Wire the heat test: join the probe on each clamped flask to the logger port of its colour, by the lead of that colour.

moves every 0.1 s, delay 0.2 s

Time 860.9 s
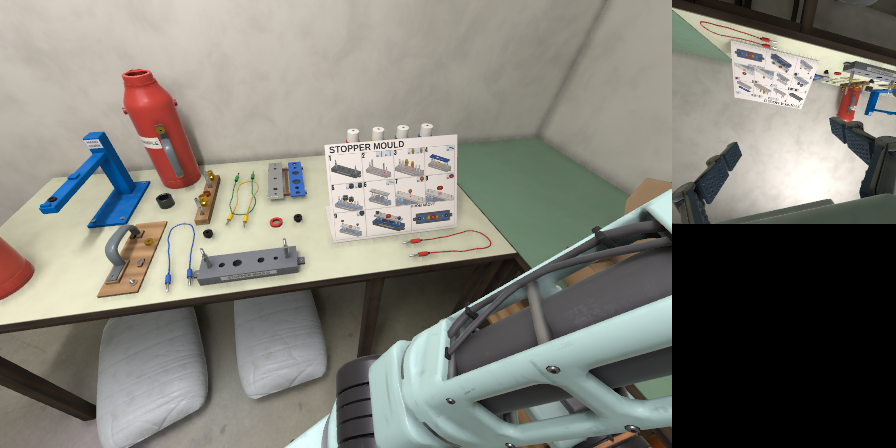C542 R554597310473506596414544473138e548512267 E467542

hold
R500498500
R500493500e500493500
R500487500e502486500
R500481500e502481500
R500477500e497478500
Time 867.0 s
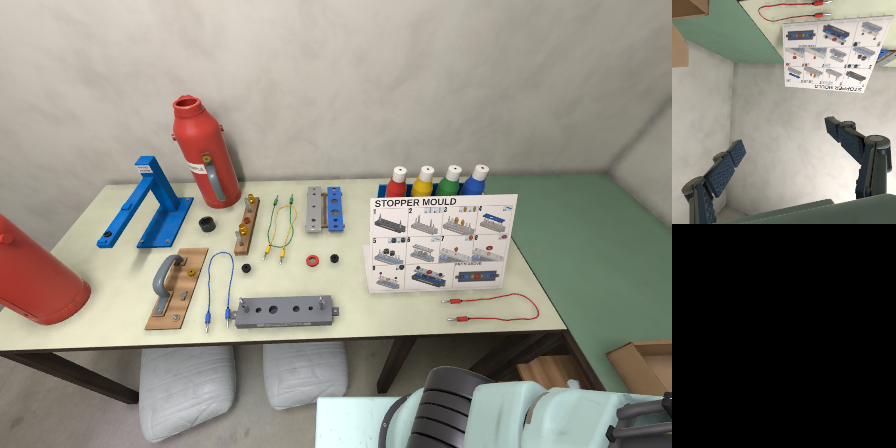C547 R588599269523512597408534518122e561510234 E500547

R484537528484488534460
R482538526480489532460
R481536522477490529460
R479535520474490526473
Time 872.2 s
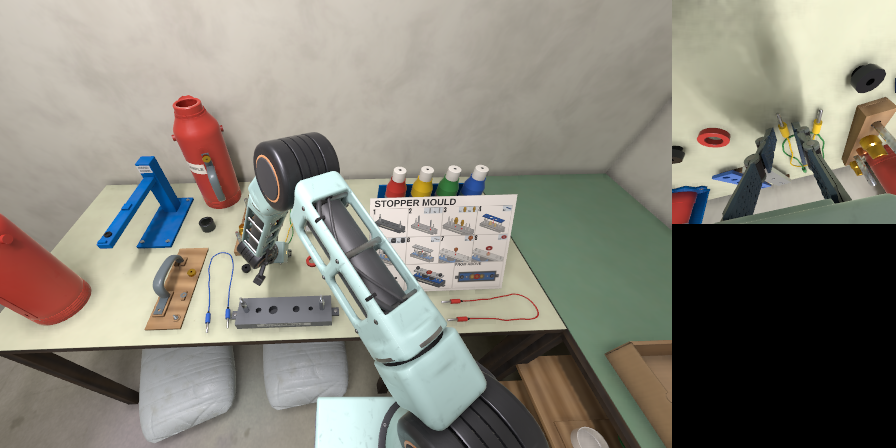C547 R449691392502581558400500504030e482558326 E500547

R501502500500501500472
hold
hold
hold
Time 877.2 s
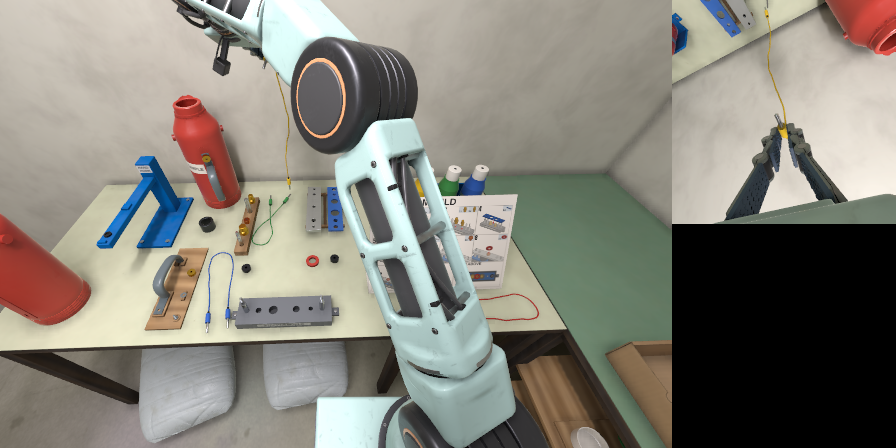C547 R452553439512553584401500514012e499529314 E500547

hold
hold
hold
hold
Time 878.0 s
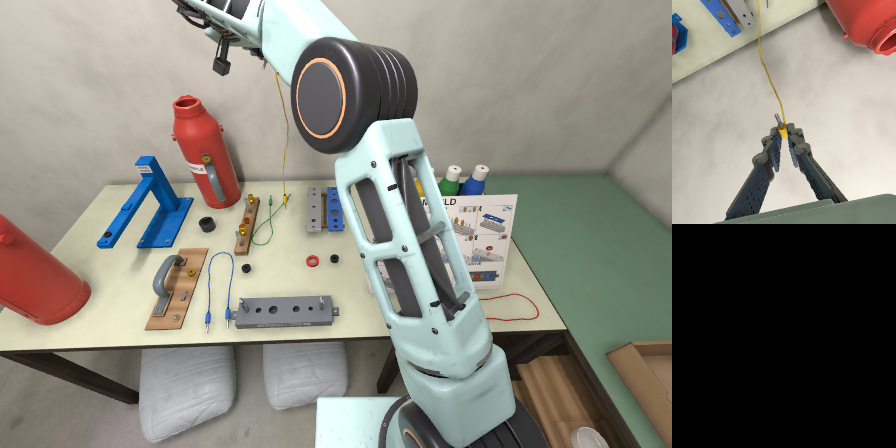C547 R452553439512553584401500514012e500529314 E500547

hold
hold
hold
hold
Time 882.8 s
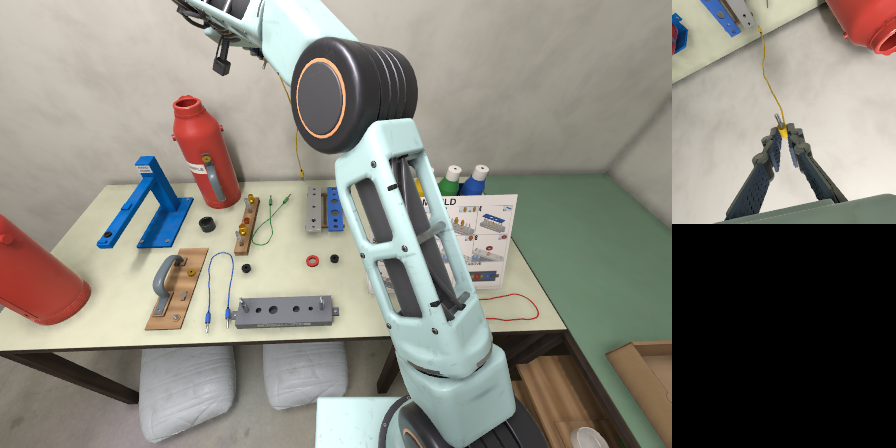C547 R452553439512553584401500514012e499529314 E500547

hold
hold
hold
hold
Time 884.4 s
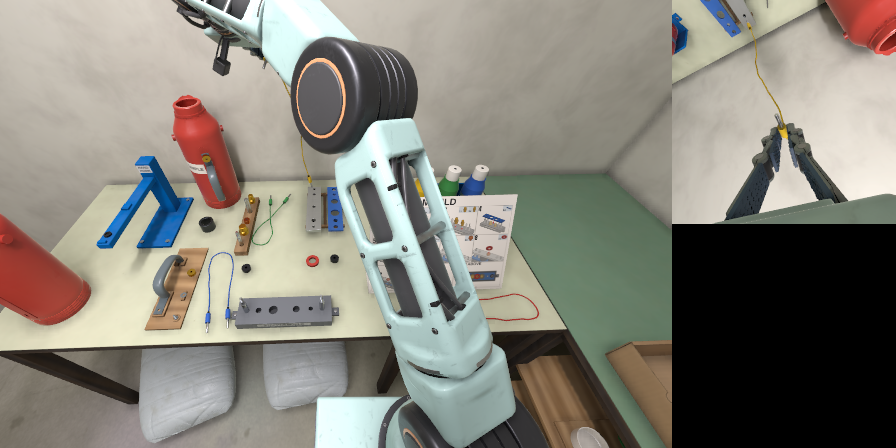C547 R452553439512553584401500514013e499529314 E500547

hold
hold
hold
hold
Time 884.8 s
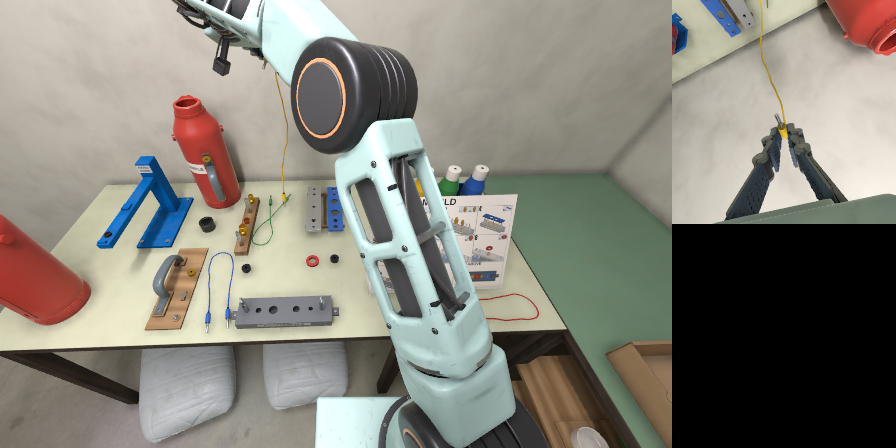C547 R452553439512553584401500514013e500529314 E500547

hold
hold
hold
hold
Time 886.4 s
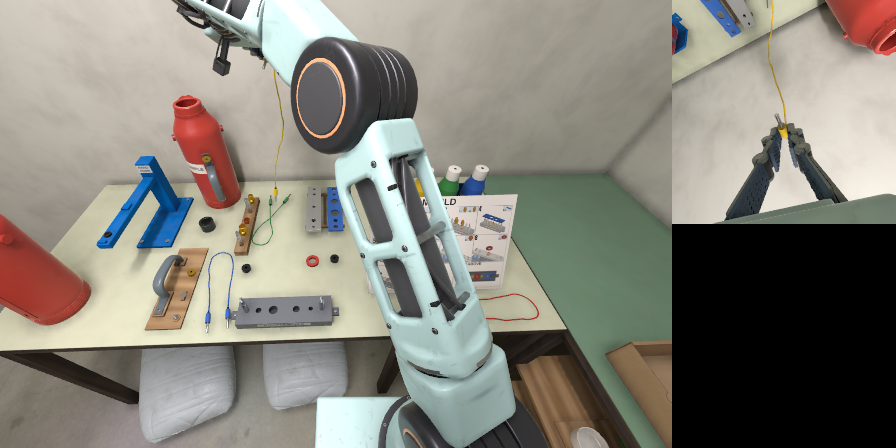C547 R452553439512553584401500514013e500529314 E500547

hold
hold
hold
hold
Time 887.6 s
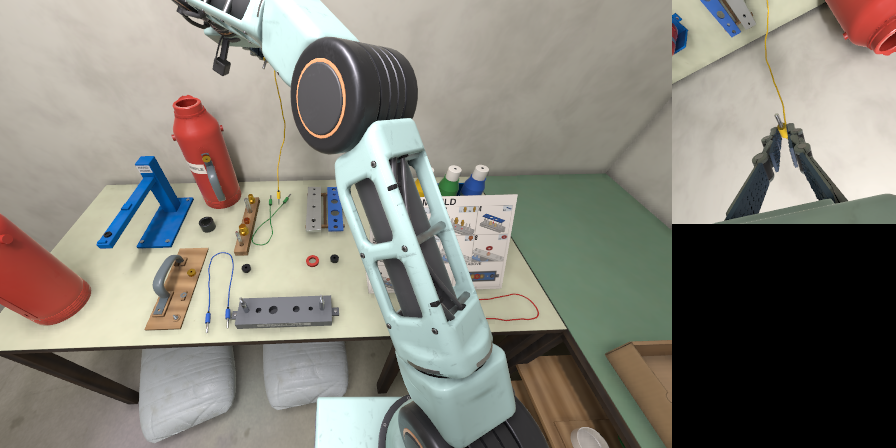C547 R452553439512553584401500514013e500529314 E500547

hold
hold
hold
hold
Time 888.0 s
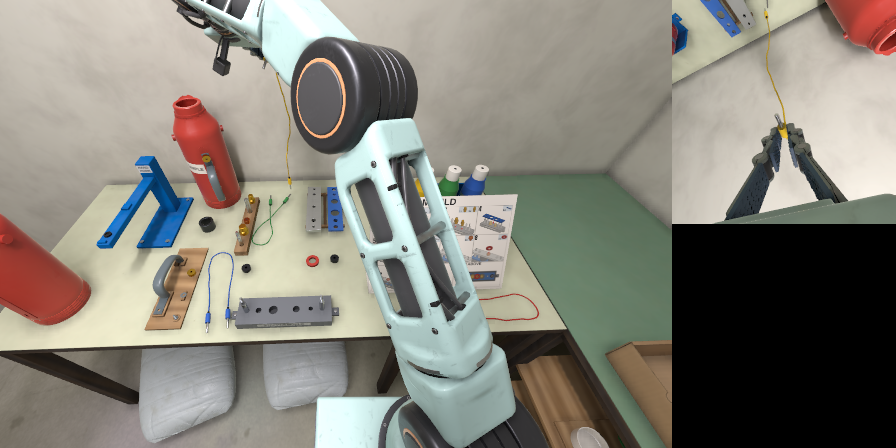C547 R452553439512553584401500514013e499529314 E500547

hold
hold
hold
hold
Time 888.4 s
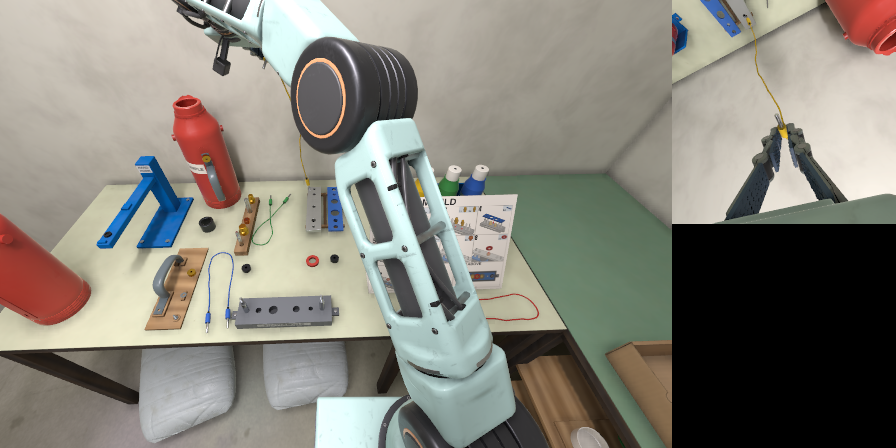C547 R452553439512553584401500514013e499529314 E500547

hold
hold
hold
hold
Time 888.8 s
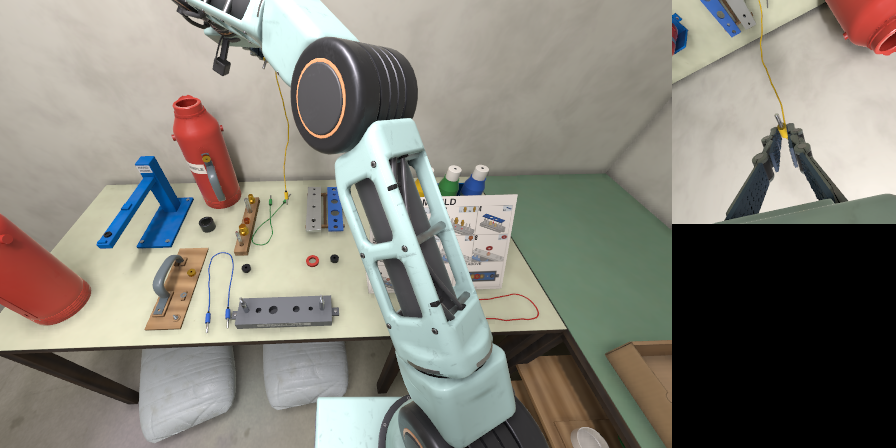C547 R452553439512553584401500514013e500529314 E500547

hold
hold
hold
hold
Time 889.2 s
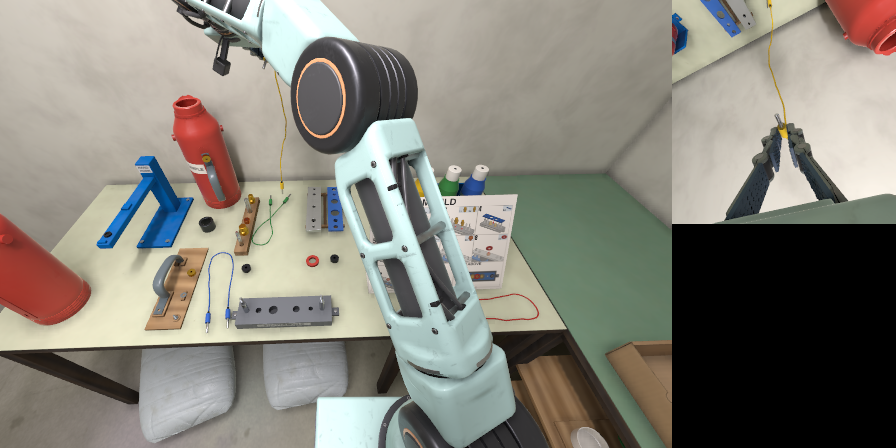C547 R452553439512553584401500514013e500529314 E500547

hold
hold
hold
hold
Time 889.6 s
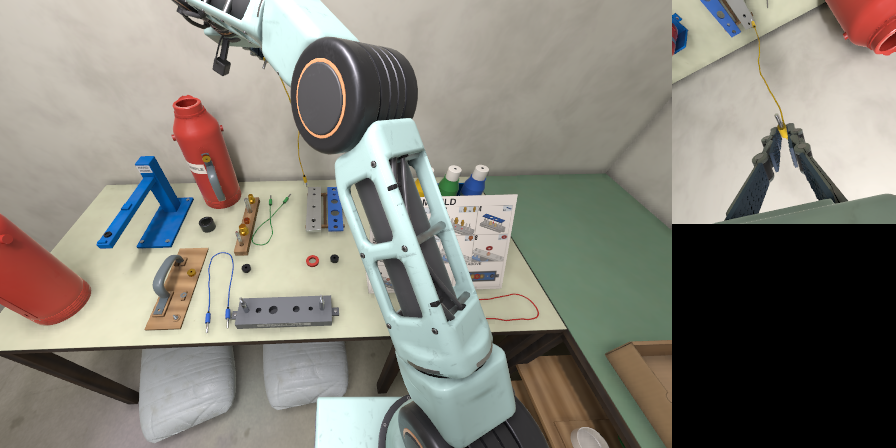C547 R452553439512553584401500514013e499529314 E500547

hold
hold
hold
hold
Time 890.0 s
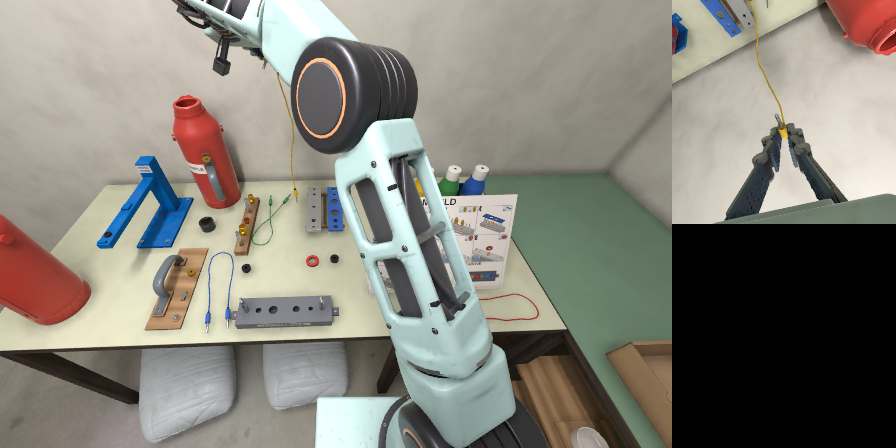C547 R452553439512553584401500514013e499529314 E500547

hold
hold
hold
hold
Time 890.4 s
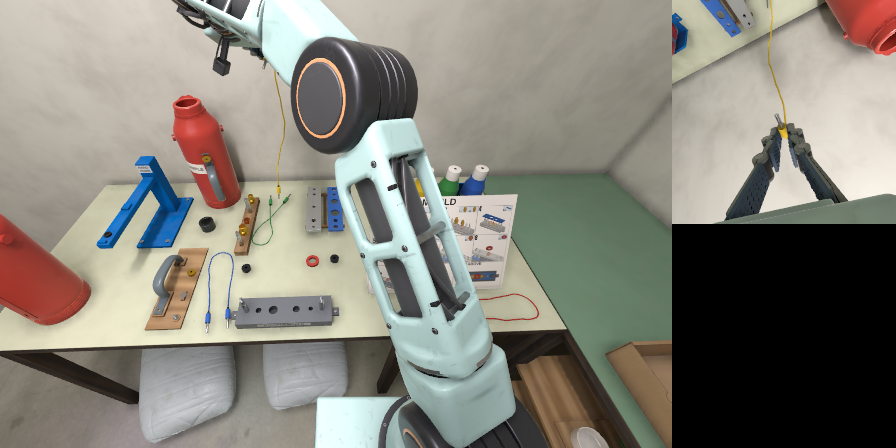C547 R452553439512553584401500514013e500529314 E500547

hold
hold
hold
hold
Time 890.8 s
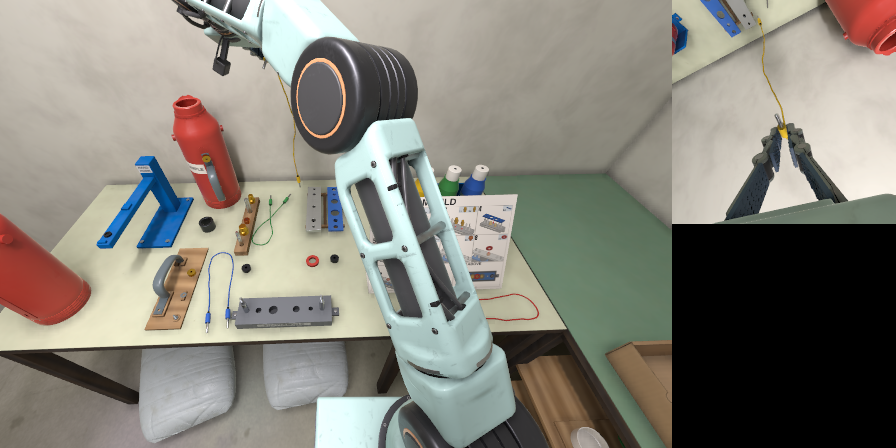C547 R452553439512553584401500514013e499529314 E500547

hold
hold
hold
hold
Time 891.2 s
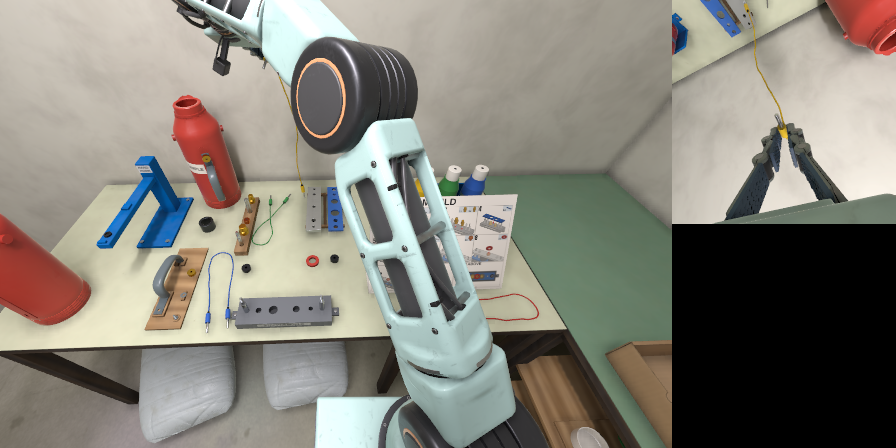C547 R452553439512553584401500514013e499529314 E500547

hold
hold
hold
hold
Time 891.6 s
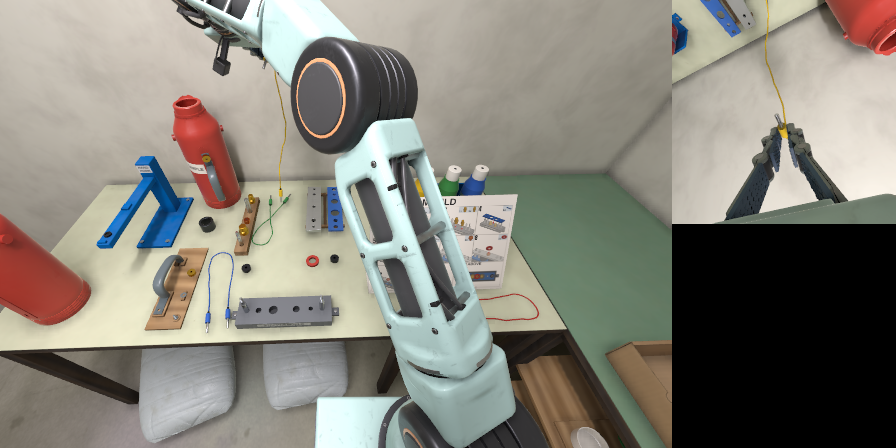C547 R452553439512553584401500514013e500529314 E500547

hold
hold
hold
hold
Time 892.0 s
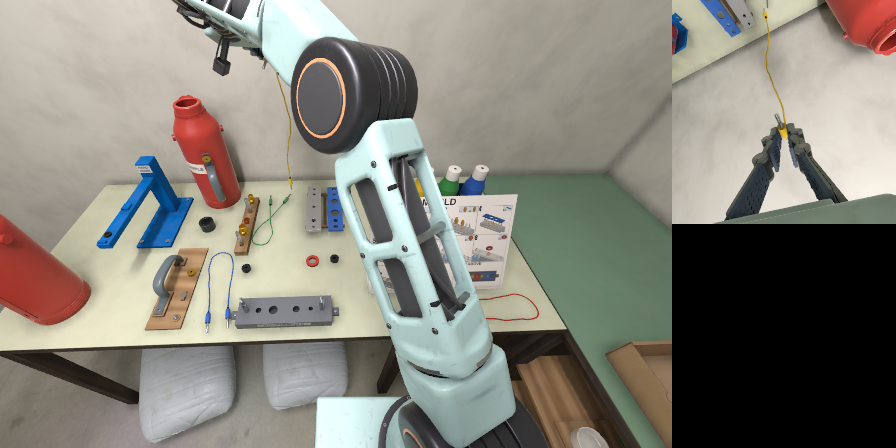C547 R452553439512553584401500514013e499529314 E500547

hold
hold
hold
hold
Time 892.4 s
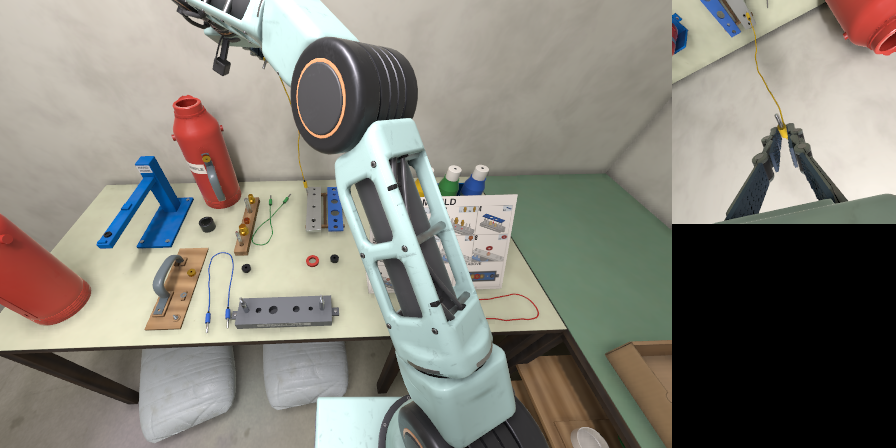C547 R452553439512553584401500514013e499529314 E500547

hold
hold
hold
hold
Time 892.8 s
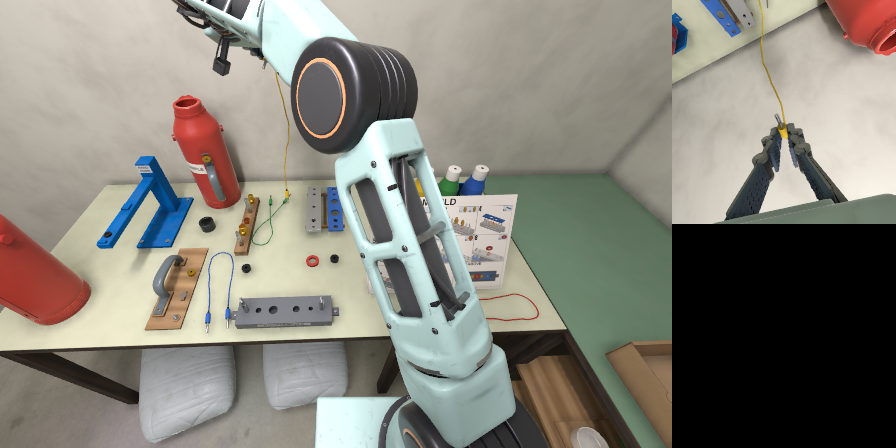C547 R452553439512553584401500514013e500529314 E500547

hold
hold
hold
hold
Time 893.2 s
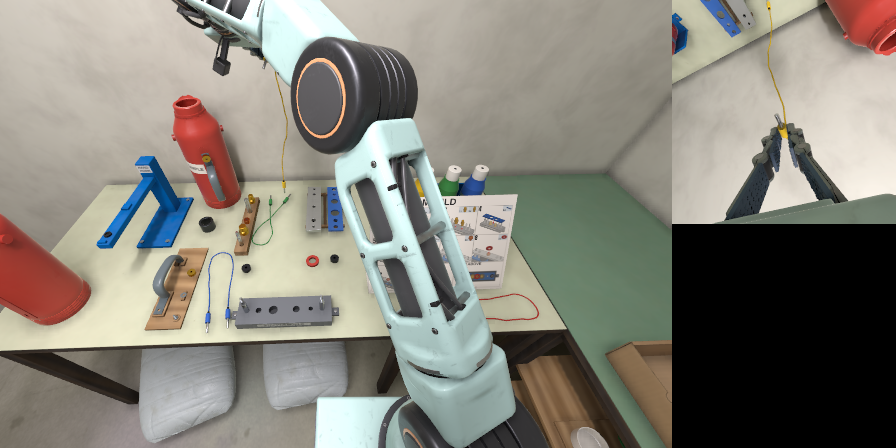C547 R452553439512553584401500514013e500529314 E500547

hold
hold
hold
hold
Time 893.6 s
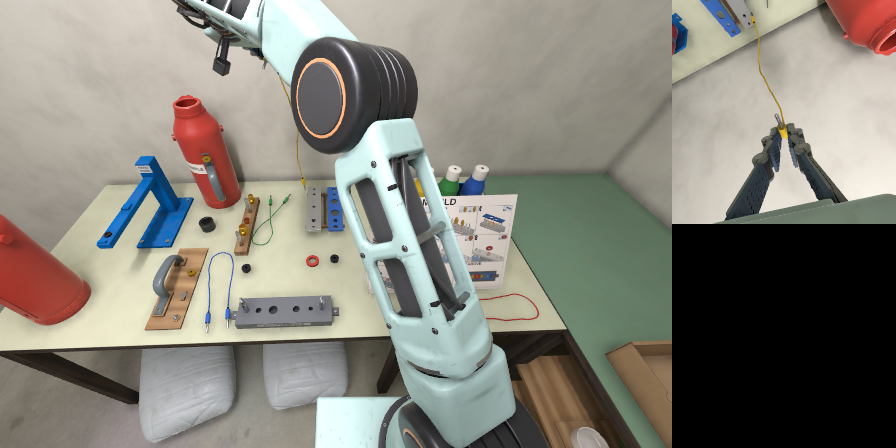C547 R452553439512553584401500514013e499529314 E500547

hold
hold
hold
hold
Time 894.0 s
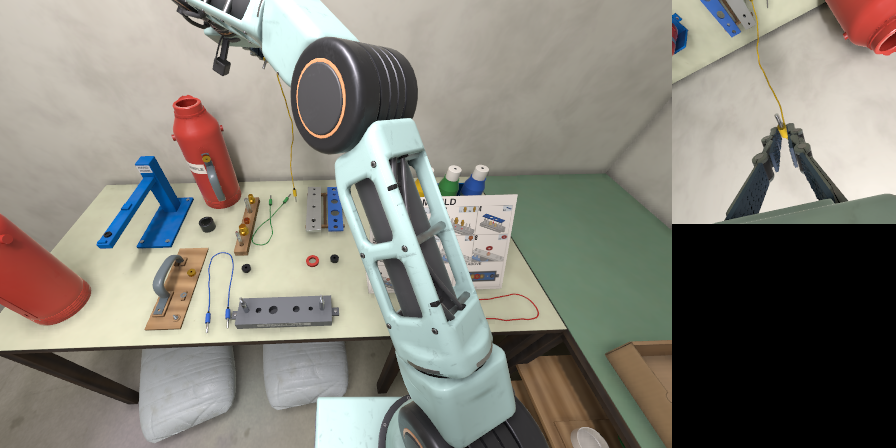C547 R452553439512553584401500514013e499529314 E500547

hold
hold
hold
hold
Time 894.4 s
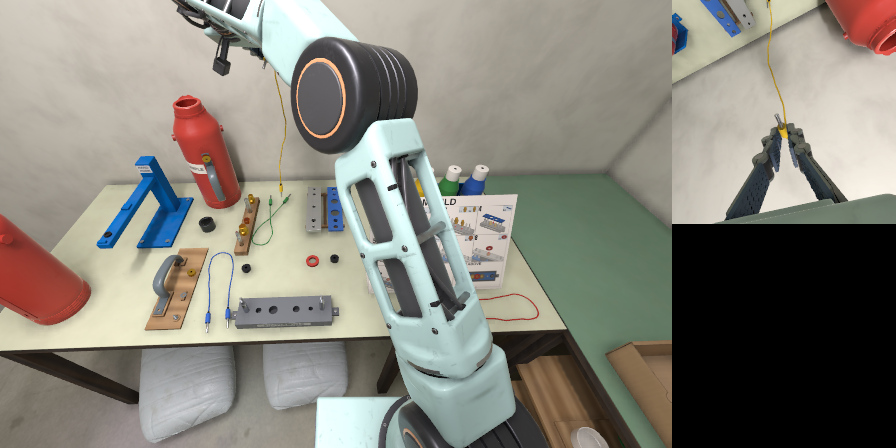C547 R452553439512553584401500514013e500529314 E500547

hold
hold
hold
hold
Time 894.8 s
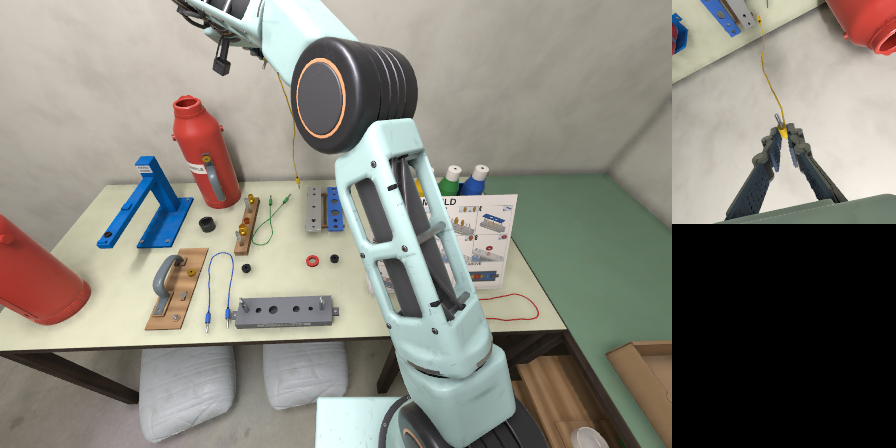C547 R452553439512553584401500514013e499529314 E500547

hold
hold
hold
hold
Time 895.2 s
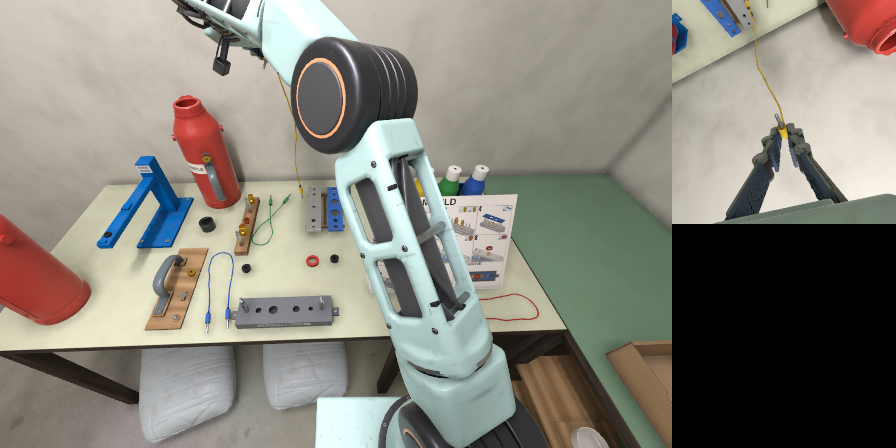C547 R452553439512553584401500514013e499529314 E500547

hold
hold
hold
hold
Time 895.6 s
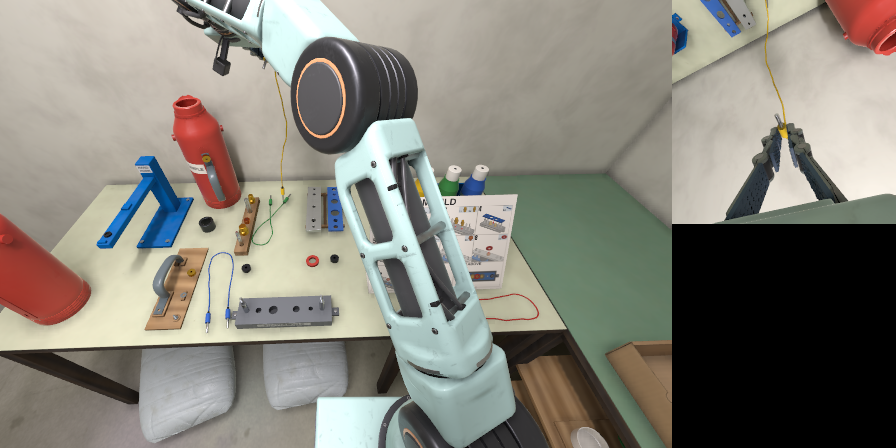C547 R452553439512553584401500514013e500529314 E500547

hold
hold
hold
hold
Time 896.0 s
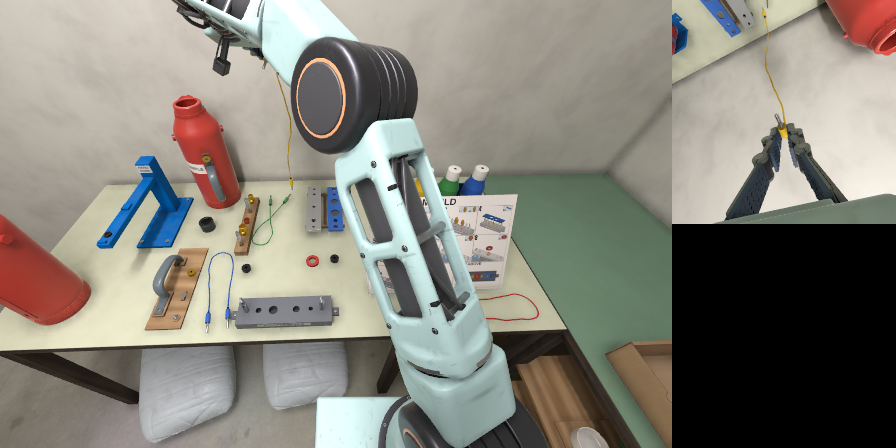C547 R452553439512553584401500514013e499529314 E500547

hold
hold
hold
hold
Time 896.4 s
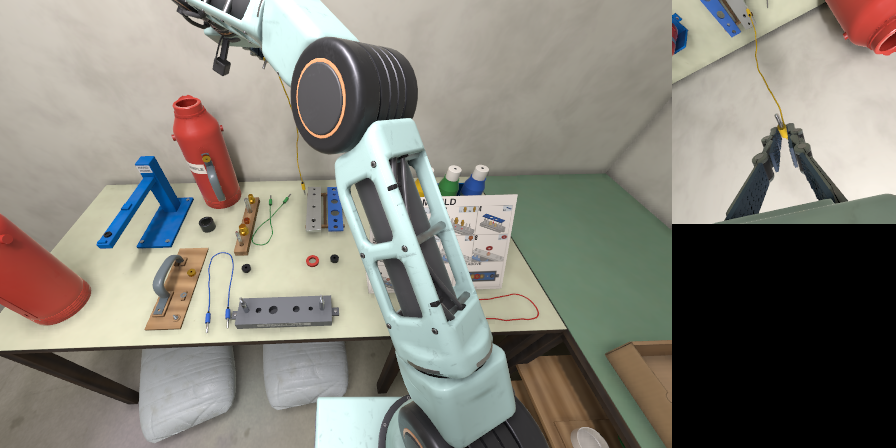C547 R452553439512553584401500514013e499529314 E500547

hold
hold
hold
hold
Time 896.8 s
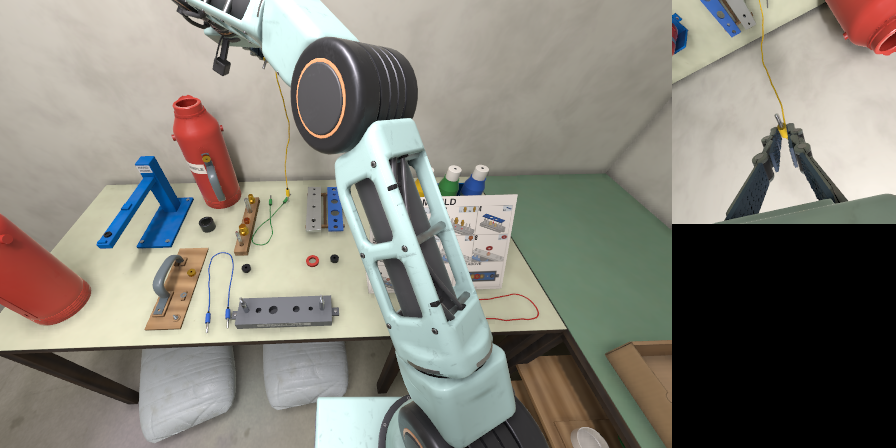C547 R452553439512553584401500514013e499529314 E500547

hold
hold
hold
hold
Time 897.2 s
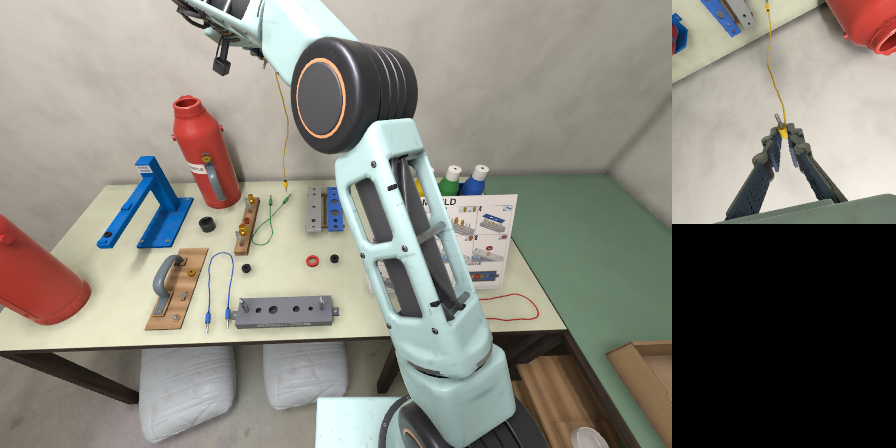C547 R452553439512553584401500514013e500529314 E500547

hold
hold
hold
hold
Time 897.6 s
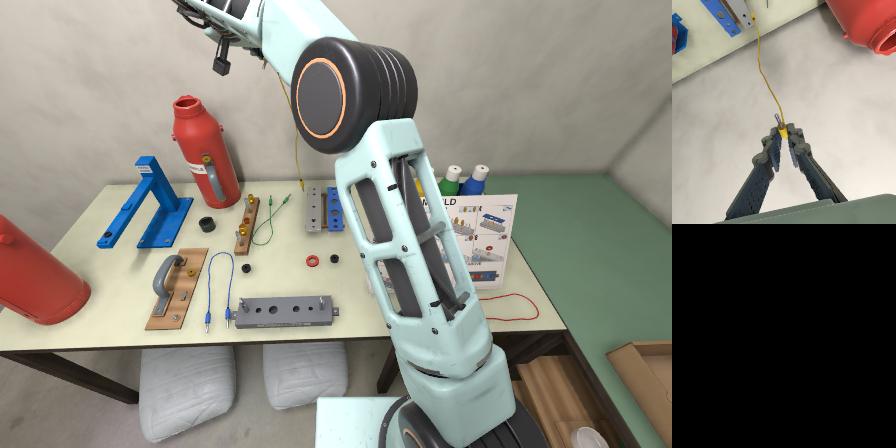C547 R452553439512553584401500514013e499529314 E500547

hold
hold
hold
hold
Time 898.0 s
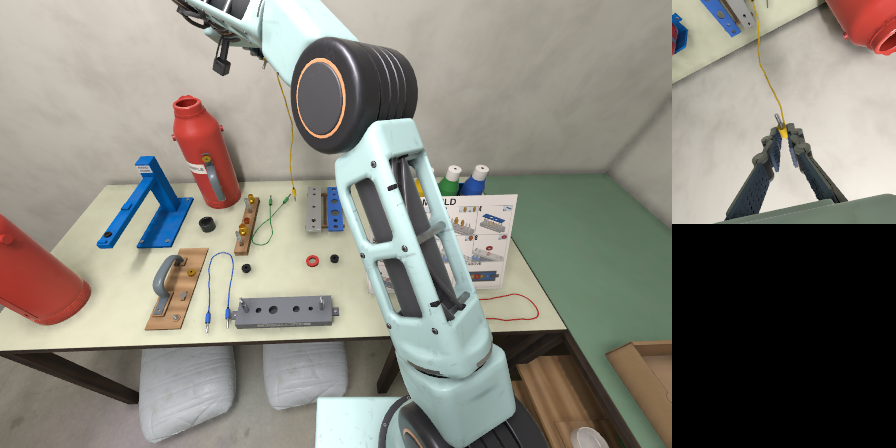C547 R452553439512553584401500514013e499529314 E500547

hold
hold
hold
hold
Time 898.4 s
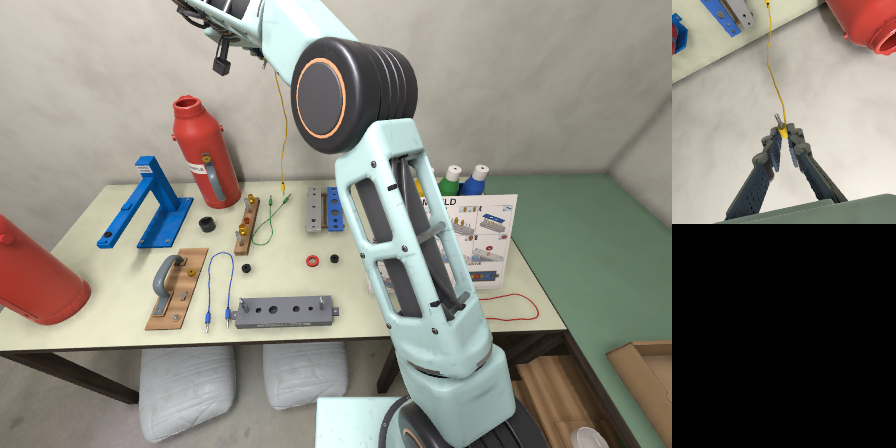C547 R452553439512553584401500514013e500529314 E500547

hold
hold
hold
hold
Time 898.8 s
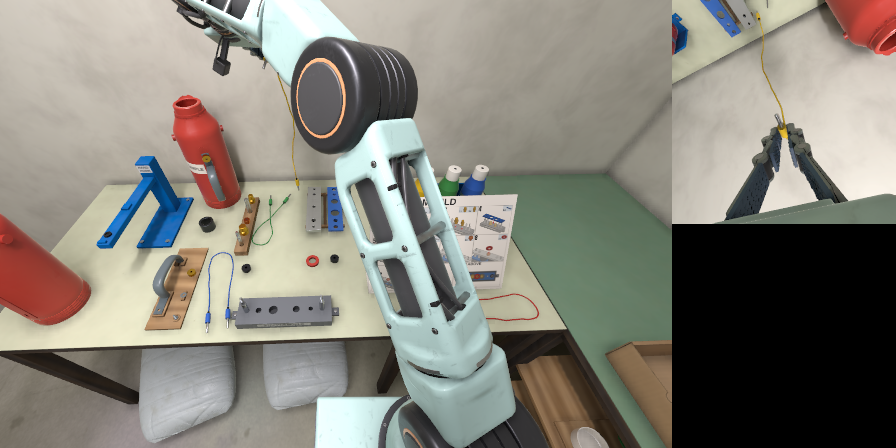C547 R452553439512553584401500514013e499529314 E500547

hold
hold
hold
hold
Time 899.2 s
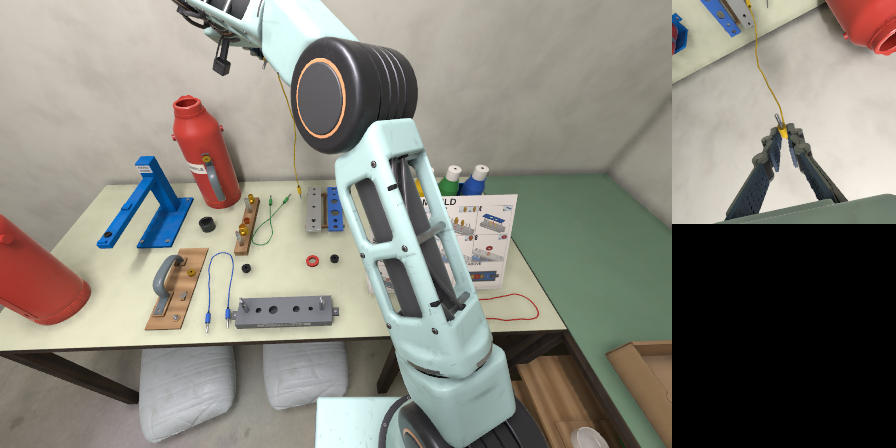C547 R452553439512553584401500514013e499529314 E500547

hold
hold
hold
hold
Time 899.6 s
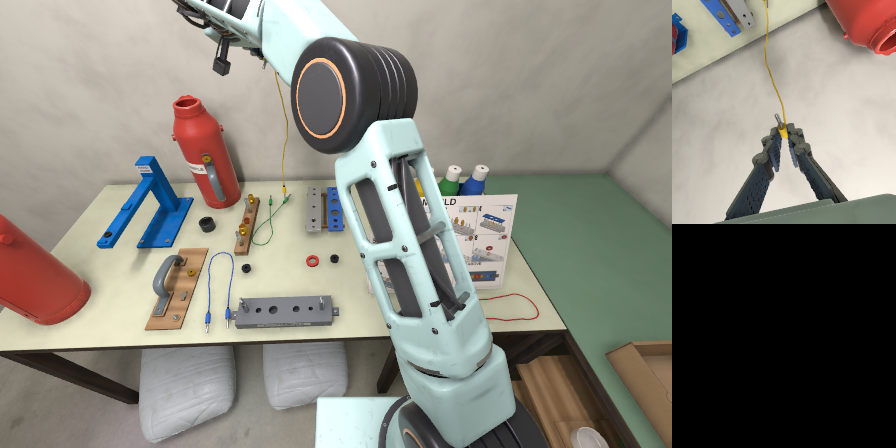C547 R452553439512553584401500514013e500529314 E500547

hold
hold
hold
hold
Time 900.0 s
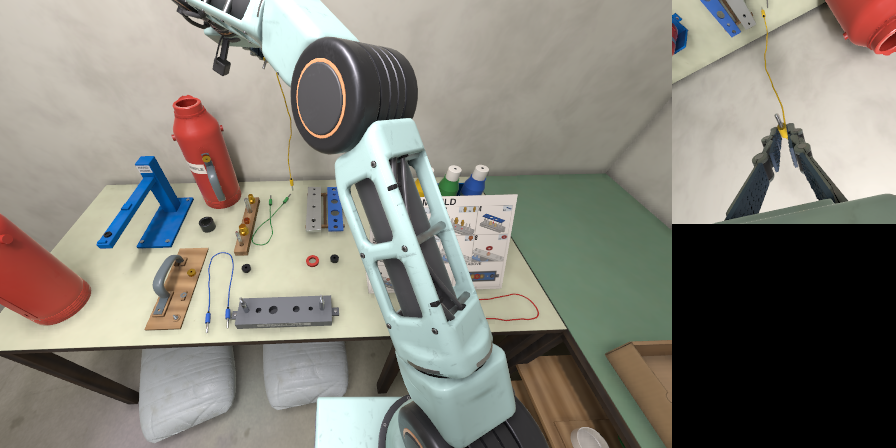C547 R452553439512553584401500514013e499529314 E500547

hold
hold
hold
hold
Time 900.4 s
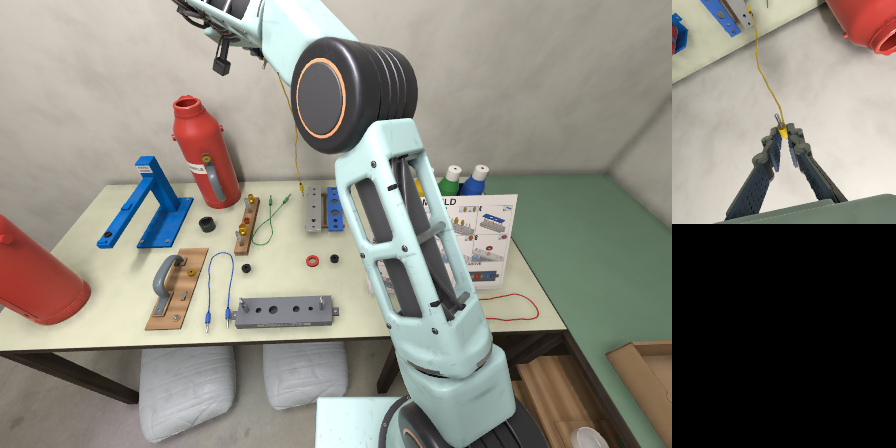C547 R452553439512553584401500514013e499529314 E500547

hold
hold
hold
hold
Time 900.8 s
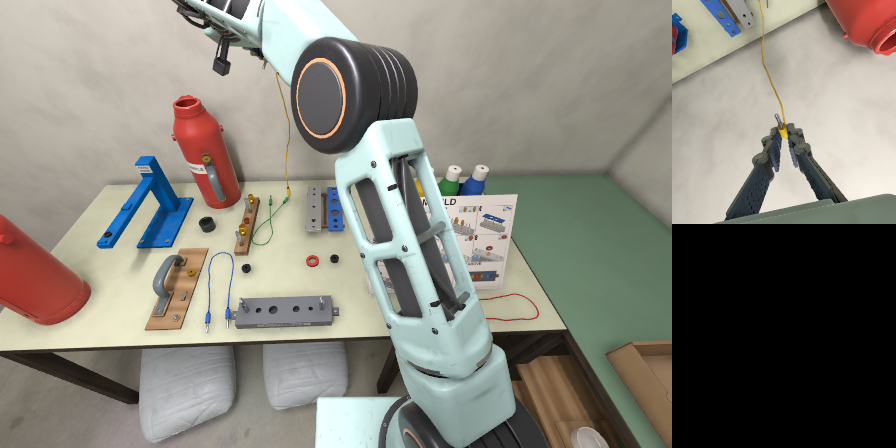C547 R452553439512553584401500514013e499529314 E500547

hold
hold
hold
hold
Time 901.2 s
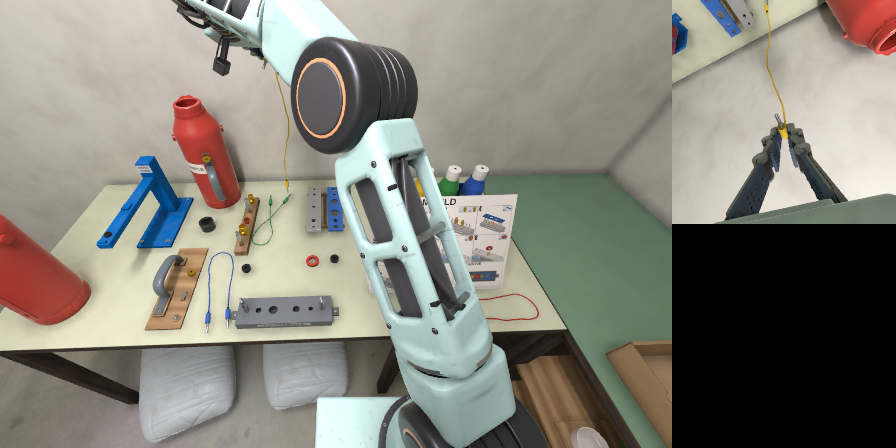C547 R452553439512553584401500514013e499529314 E500547

hold
hold
hold
hold
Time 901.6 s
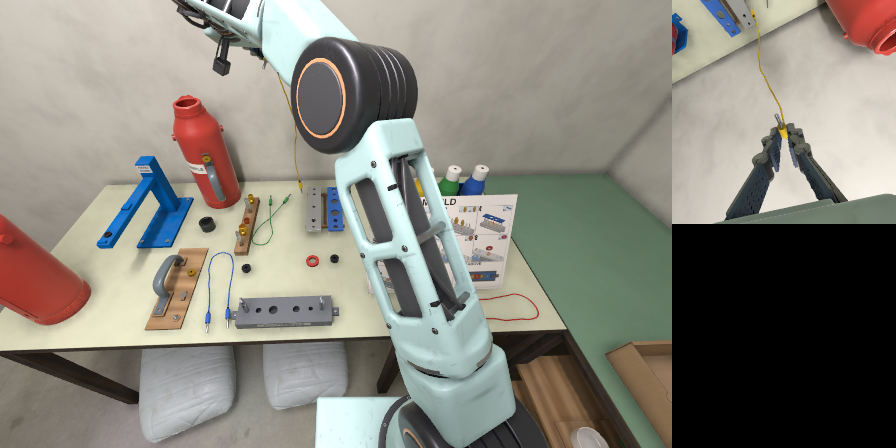C547 R452553439512553584401500514013e499529314 E500547

hold
hold
hold
hold
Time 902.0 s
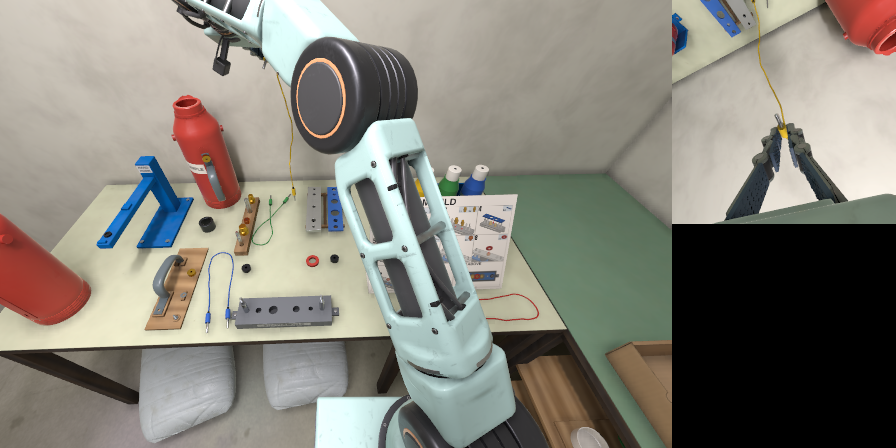C547 R452553439512553584401500514013e499529314 E500547

hold
hold
hold
hold
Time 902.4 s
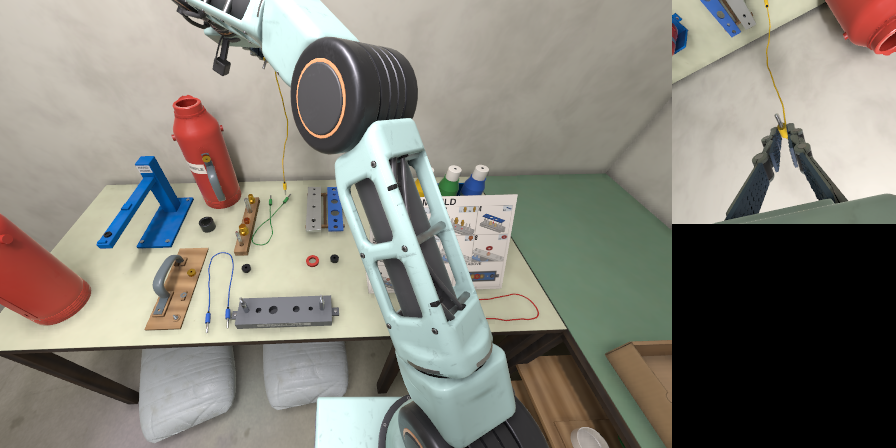C547 R452553439512553584401500514013e500529314 E500547

hold
hold
hold
hold
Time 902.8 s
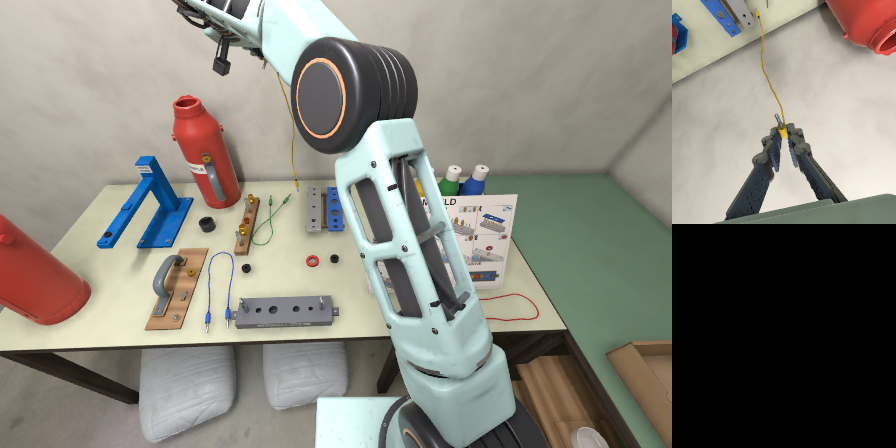C547 R452553439512553584401500514013e499529314 E500547

hold
hold
hold
hold
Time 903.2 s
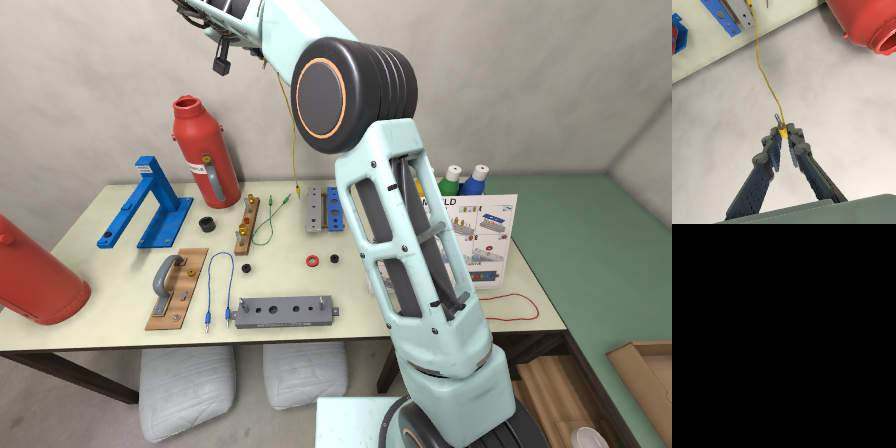C547 R452553439512553584401500514013e499529314 E500547

hold
hold
hold
hold
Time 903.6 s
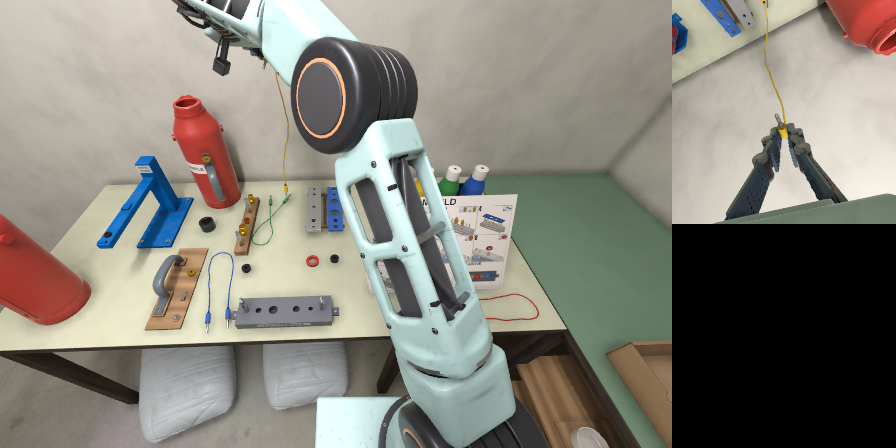C547 R452553439512553584401500514013e500529314 E500547

hold
hold
hold
hold
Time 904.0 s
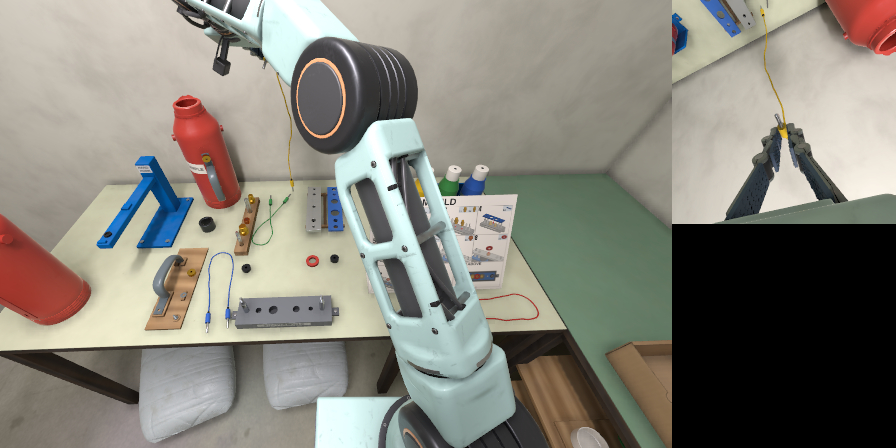C547 R452553439512553584401500514013e499529314 E500547

hold
hold
hold
hold
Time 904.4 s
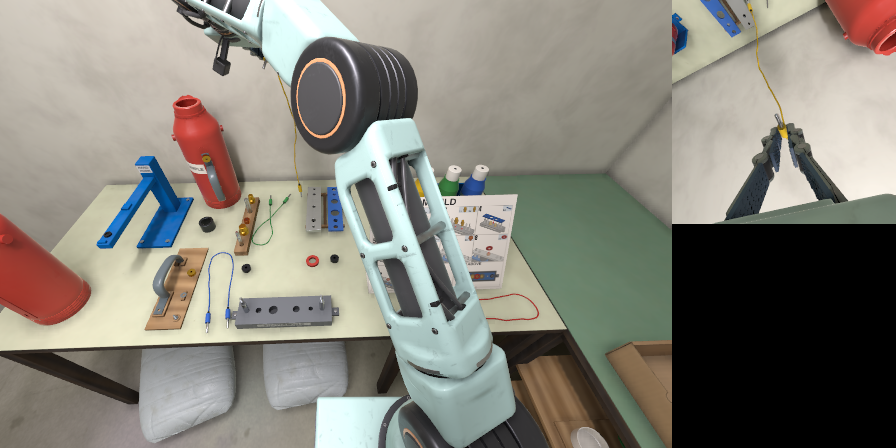C547 R452553439512553584401500514013e499529314 E500547

hold
hold
hold
hold
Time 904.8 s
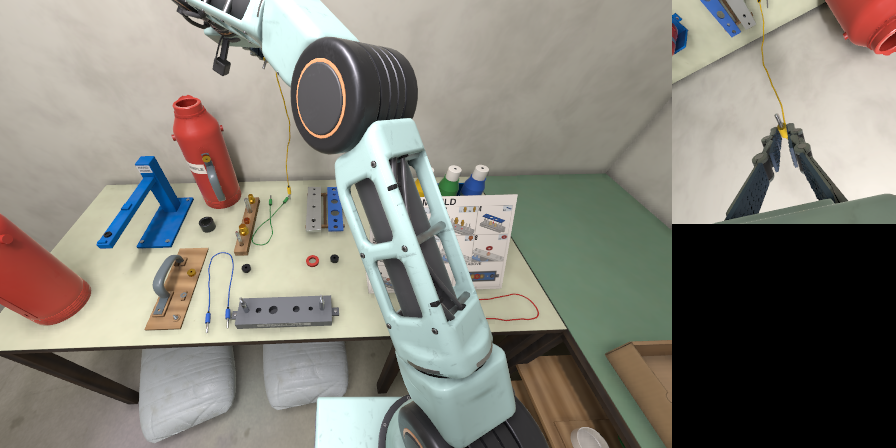C547 R452553439512553584401500514013e499529314 E500547

hold
hold
hold
hold
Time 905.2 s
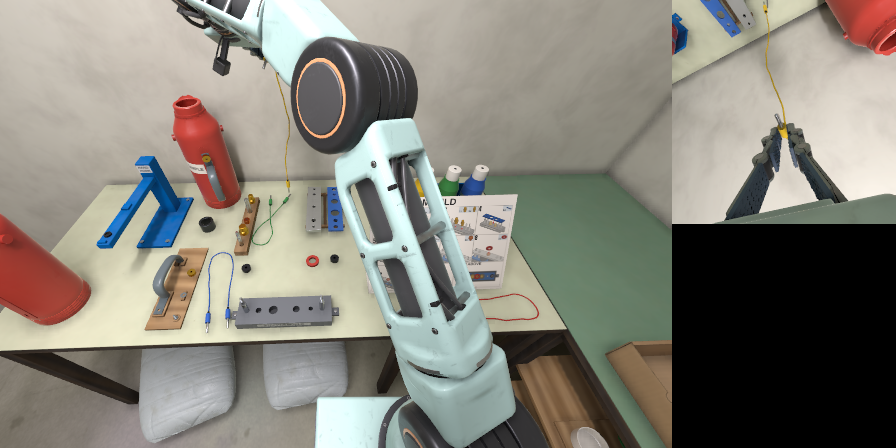C547 R452553439512553584401500514013e499529314 E500547

hold
hold
hold
hold
